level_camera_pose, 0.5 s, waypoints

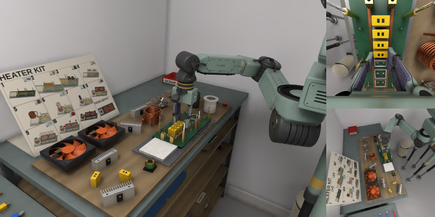R 95 453 847, 0 100 0, -84 0 54, 32. Base. Camera 514, 2 42 91, 100 -4 0
R524613462500600500416500554032 B500500500

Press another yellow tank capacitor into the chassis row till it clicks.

R524612462500600500416500555046
